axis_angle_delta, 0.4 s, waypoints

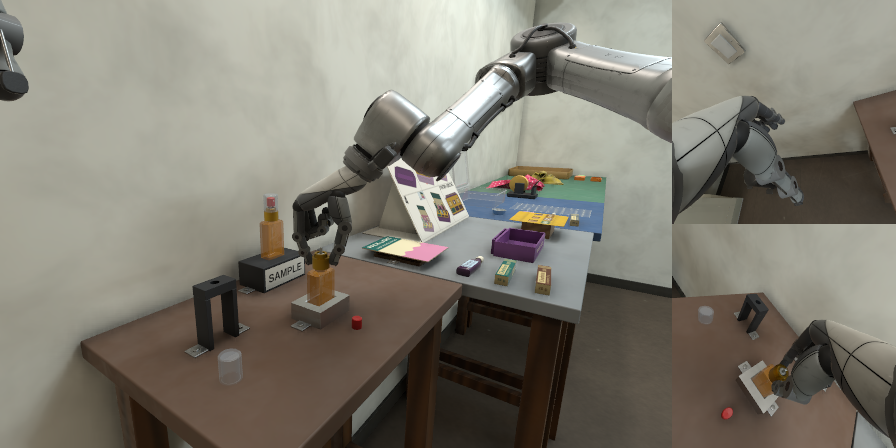R 582 -345 101, -1 1 -100, 100 1 -1, 12, tips 15 30 134, 17 68 136, 7 49 68, -11 47 60. L 690 52 319, 0 0 -100, -100 0 0, 104, tips 9 10 133, 25 -112 135, 6 -113 135, -11 -113 131. Camera 446 204 292, 19 -95 -24, -98 -20 1

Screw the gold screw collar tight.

right position: 0.0 0.1 0.0; rotation: 0.00 0.00 -1.00 50.1; gripper: 0.0; thumb: 0.2 1.5 -0.4; index: 0.2 -1.5 -0.4; middle: 0.0 -0.1 0.1; ring: 0.0 0.0 0.0
left position: 0.0 0.1 0.0; rotation: -0.92 -0.27 0.30 0.1
